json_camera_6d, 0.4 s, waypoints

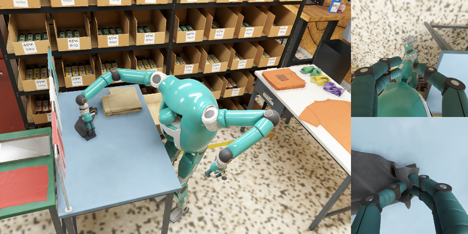R -572 100 2018, 12 89 44, 66 26 -71, 0, tips 0 -12 144, 12 5 146, -12 5 146. L 211 325 1683, -17 56 81, -95 13 -29, 27, tips 0 23 146, 12 -21 147, -12 -21 147. Base. Camera 2279, 10 -75 -65
{"right": {"position": [-0.572, 0.100, 2.018], "rotation": [0.744, -0.377, 0.551, 0.656, 0.258, -0.709], "gripper": 0.000, "thumb": [0.000, -0.012, 0.144], "index": [0.012, 0.005, 0.146], "middle": [-0.012, 0.005, 0.146]}, "left": {"position": [0.211, 0.325, 1.683], "rotation": [0.268, 0.817, -0.510, -0.948, 0.129, -0.291], "gripper": 0.027, "thumb": [0.000, 0.023, 0.146], "index": [0.012, -0.021, 0.147], "middle": [-0.012, -0.021, 0.147]}, "base": [0.000, 0.000, 0.000]}

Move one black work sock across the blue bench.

{"right": {"position": [-0.493, 0.191, 1.922], "rotation": [0.676, -0.431, 0.598, 0.719, 0.209, -0.662], "gripper": 0.000, "thumb": [0.000, 0.012, 0.131], "index": [0.012, -0.014, 0.136], "middle": [-0.012, -0.015, 0.135]}, "left": {"position": [0.211, 0.325, 1.683], "rotation": [0.267, 0.817, -0.512, -0.948, 0.128, -0.290], "gripper": 0.027, "thumb": [0.000, 0.023, 0.146], "index": [0.012, -0.021, 0.146], "middle": [-0.012, -0.021, 0.147]}, "base": [0.000, 0.000, 0.000]}
